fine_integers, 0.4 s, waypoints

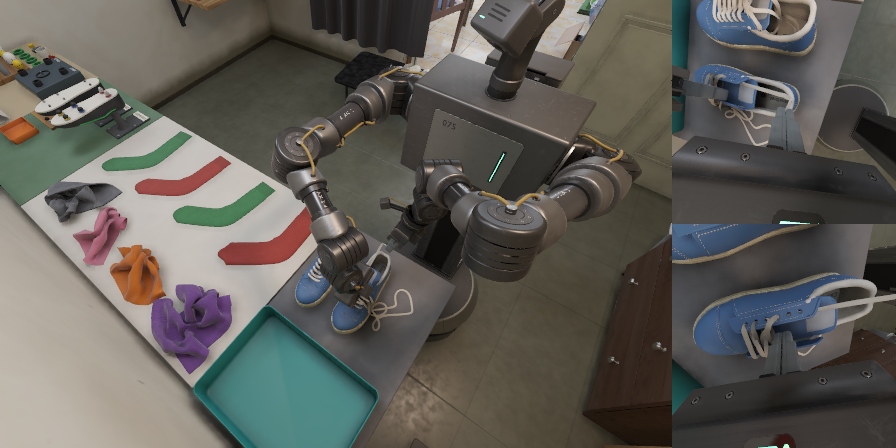R 485 -38 89, -30 11 -95, -95 -9 29, 0. L 347 -51 140, 27 -24 -93, -96 -8 -26, 0. Base. Camera 767 147 920, -41 -39 -83, -65 76 -4
48498,-3847,8927,21860,-20348,-4498,0,34665,-5087,13994,-22295,21155,-5744,0,0,0,0

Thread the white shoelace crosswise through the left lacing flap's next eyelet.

48589,-4136,9004,21864,-20352,-4502,42,34693,-5093,13987,-22297,21158,-5749,33,3,-1,1
